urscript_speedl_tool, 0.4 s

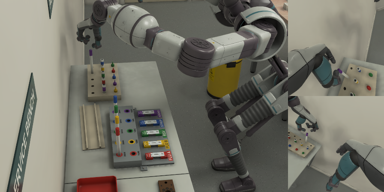R -81 731 1902, 0 100 0, -99 0 -11, 119, tips 21 -14 152, 30 130 154, 6 130 155. L -237 843 1622, -4 100 3, 82 5 -57, 16, tips 24 -33 133, 26 -84 135, 8 -55 92. Camera 1014, 1 57 82, 100 -1 0

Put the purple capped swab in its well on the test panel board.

speedl(in_tool([0.000, 0.000, 0.000, 0.00, 0.00, 0.00]), a=5) # right
rq_move(0) # right
set_thumb([0.000, 0.000, 0.000]) # right
set_index([0.000, 0.000, 0.000]) # right
set_middle([0.000, 0.000, 0.000]) # right
speedl(in_tool([-0.001, 0.000, 0.030, 0.00, 0.00, 0.00]), a=5) # left
rq_move(233) # left
set_thumb([0.000, -0.011, 0.000]) # left
set_index([0.000, 0.013, 0.000]) # left
set_middle([0.000, 0.000, 0.000]) # left
